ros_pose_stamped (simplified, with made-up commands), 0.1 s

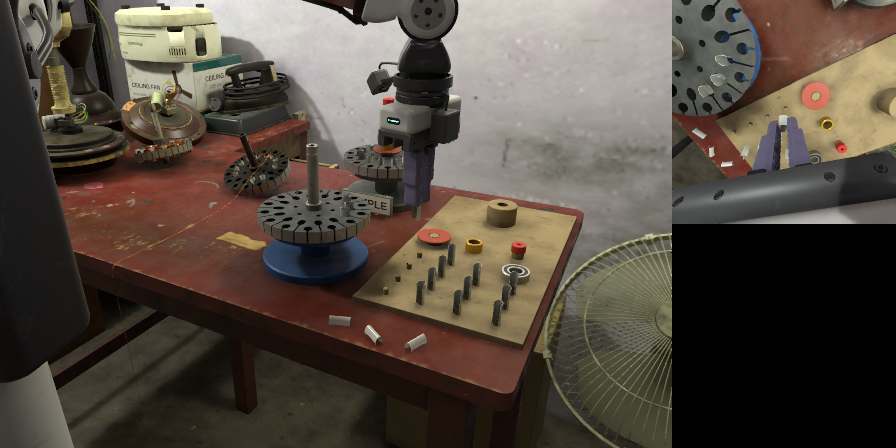R 674 -220 99, 1 0 -100, 91 -42 1, 10. Base. Camera 9 -319 354, 87 28 -41, 30 -95 -1
pose: {position: {x: 0.6743, y: -0.2205, z: 0.0994}, orientation: {x: 0.844, y: 0.536, z: 0.001, w: 0.003}}
gripper: {position: 0.0102}
base: {forward: 0.0000, left: 0.0000, turn_left: 0.000}

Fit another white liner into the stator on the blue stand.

pose: {position: {x: 0.6746, y: -0.2070, z: 0.1250}, orientation: {x: 0.929, y: 0.370, z: 0.001, w: 0.003}}
gripper: {position: 0.0084}
